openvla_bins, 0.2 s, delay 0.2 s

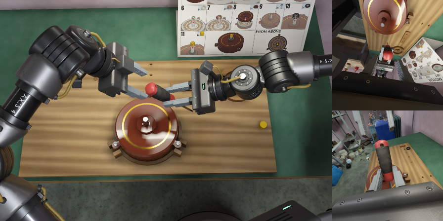R 6 -35 971, -92 16 36, -2 -93 37, 28. L -60 -65 892, 60 28 75, -2 -93 36, 52. Base. Camera 1088, 0 -37 -93

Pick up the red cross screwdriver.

128 128 128 128 128 128 0 137 133 140 126 130 127 121 128 128 128
